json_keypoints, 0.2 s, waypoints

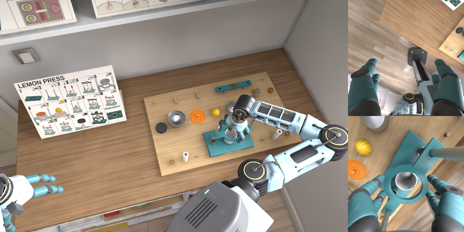R 261 -435 986, 0 1 -100, -100 -8 0, 83, tips 20 -49 131, 19 50 131, -19 50 131, -19 -50 131. L 412 260 1386, 0 0 -100, 0 -100 0, 112, tips 19 66 131, 19 -66 131, -19 -66 131, -19 66 131. Base. Camera 98 81 2047, 33 -32 -89, -69 -72 0
{"right": {"points": [262.0, -435.2, 1105.9, 312.6, -430.5, 985.7, 210.1, -438.7, 986.2], "thumb": [19.5, -48.9, 131.1], "index": [18.6, 50.2, 131.2], "middle": [-18.6, 50.1, 131.5], "ring": [-18.6, -50.3, 131.4]}, "left": {"points": [411.8, 260.3, 1506.0, 411.8, 194.4, 1386.0, 411.7, 326.1, 1386.1], "thumb": [18.6, 66.1, 131.1], "index": [18.6, -66.1, 131.0], "middle": [-18.6, -66.1, 131.0], "ring": [-18.6, 66.1, 131.0]}, "base": [0.0, 0.0, 0.000]}

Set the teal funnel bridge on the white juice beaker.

{"right": {"points": [265.3, -435.3, 1127.2, 319.2, -430.7, 1006.9, 209.9, -438.4, 1007.5], "thumb": [19.5, -53.9, 131.2], "index": [18.6, 54.2, 131.2], "middle": [-18.6, 54.1, 131.4], "ring": [-18.6, -54.3, 131.4]}, "base": [0.0, 0.1, 0.000]}
